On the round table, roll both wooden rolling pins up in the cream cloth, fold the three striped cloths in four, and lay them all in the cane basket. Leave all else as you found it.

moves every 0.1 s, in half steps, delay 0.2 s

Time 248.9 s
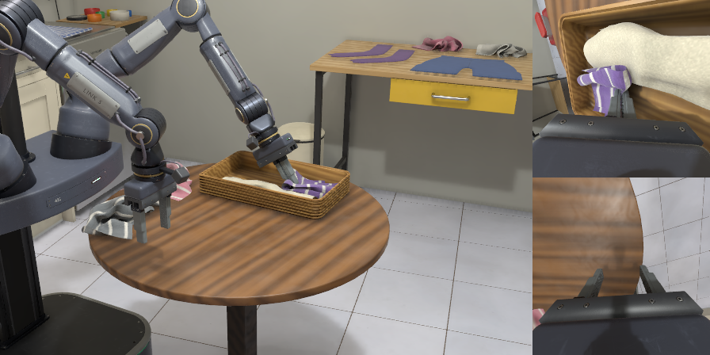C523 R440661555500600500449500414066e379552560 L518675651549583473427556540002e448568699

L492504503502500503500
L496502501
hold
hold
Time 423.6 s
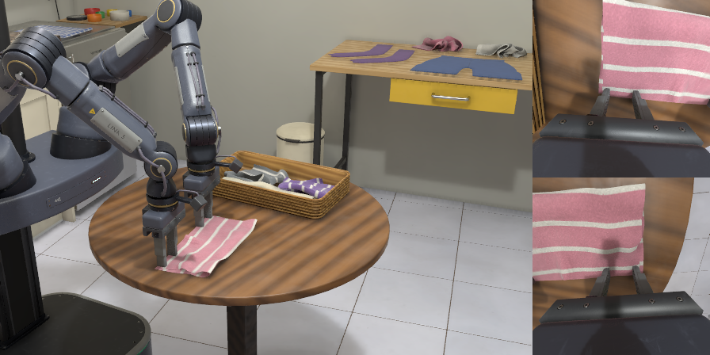C523 R445681563500600500468500405040e390567553 L461681610500600499468499405040e444565662

R496500495 L500500507
R498500497 L501500504
hold
hold
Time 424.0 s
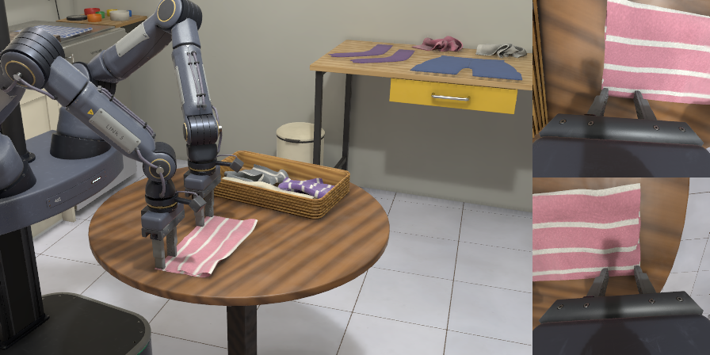C523 R444681562500600500468500405046e389567553 L461681611500600499468499405046e444565663

L498500501
hold
R497496500 L498494501
R497488500 L500488500
R496482501 L499480498
R496478501499500498503 L499478498500500500503
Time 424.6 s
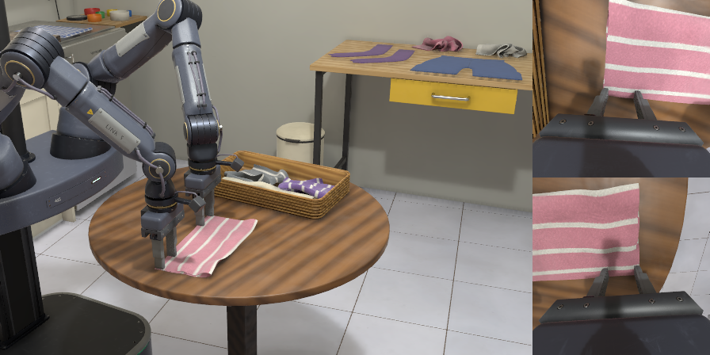C523 R444681561500600500468500405046e389567553 L461681612500600499468499405046e444565663

R496474501 L499478498
R494474499500500500510 L499480496500500500506
R490474497 L500480487
R484472492500502500508 L502482479500502500504
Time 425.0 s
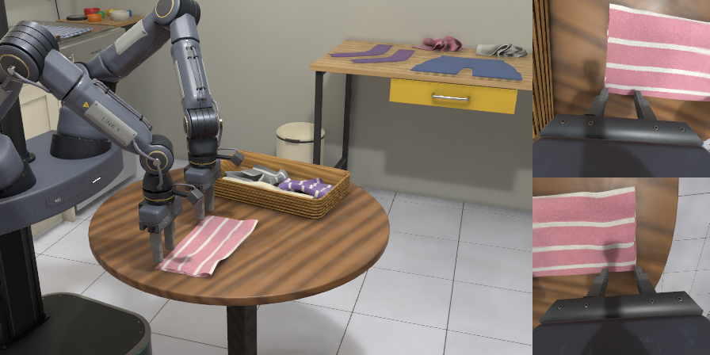C523 R443676561501600500468500405049e387564553 L461677611500600499468499405050e443563664

R476470491 L503484468
R466468488500504500508 L505486456500502500503
R459466486500504500500 L506486445
R455466484500504500508 L508488441500502500504
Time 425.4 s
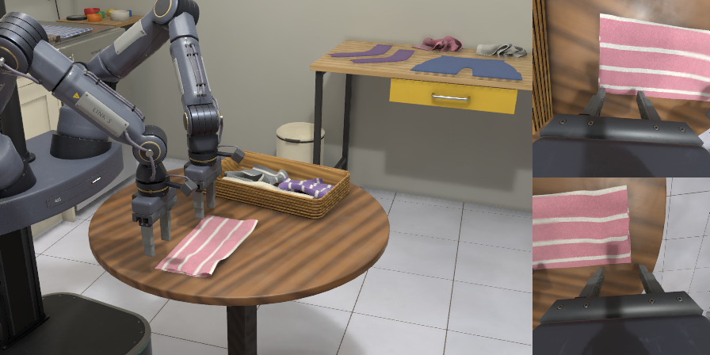C523 R440671560500600500467500406070e383560552 L462673606500600499467499406059e443563663

R454466485500504500500 L508490447
R452466483500506500508 L507494450
R455468484500506500500 L506500455
R456468485500506500505 L506506458499502498504
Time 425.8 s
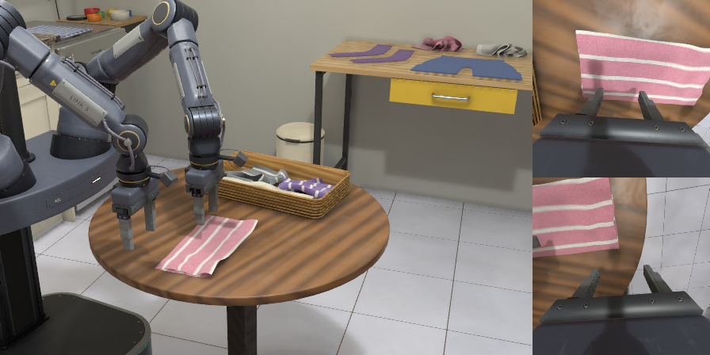C523 R431664556501600500464500407086e373553552 L464671595499600500466500406063e443566656

R460470487 L507512462
R462470489498504501504 L505516464
R460470490500504503500 L506518471e508534477
R459468488501506502504 L503518480500502500500
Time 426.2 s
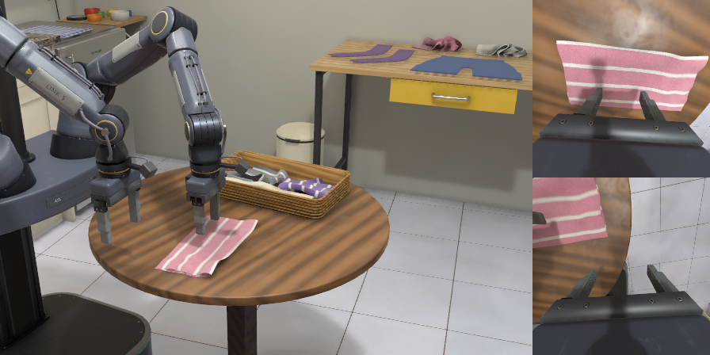C523 R422658553501600500460501408097e364548552 L466673586500600499465499406067e443571649

R459470488500506500500 L503518490
R460470490500504500505 L499520496
R464474492500504500500 L500520500
R468476491500504500504 L500520500
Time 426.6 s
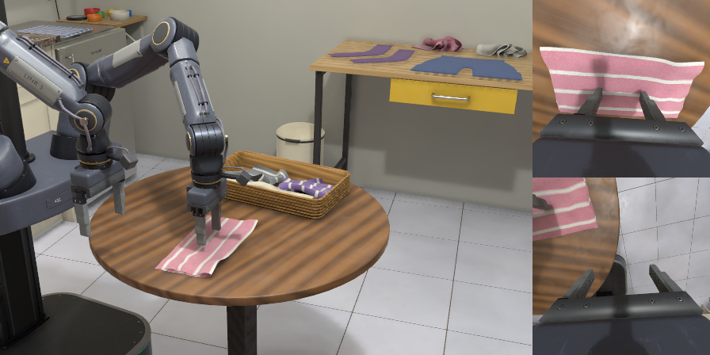C523 R414652550501600500457500410106e354544553 L466677582500600500464500407067e444577645

R474482492 L500518500
R481484494500502500500 L498514501
R489492498
R496496501
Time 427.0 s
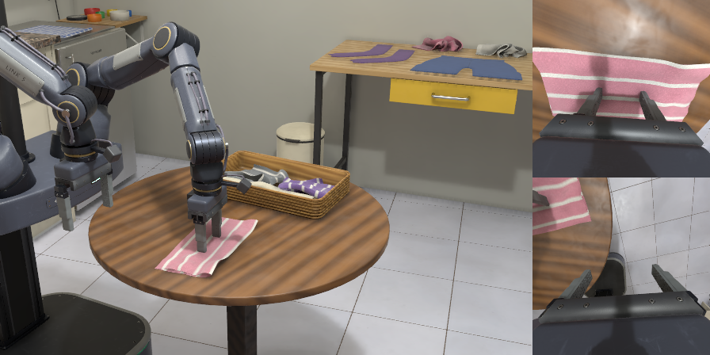C523 R408647548501600500455500411110e347541555 L466681581500600500464500407067e444579644

hold
R500498503
hold
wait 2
R500498503
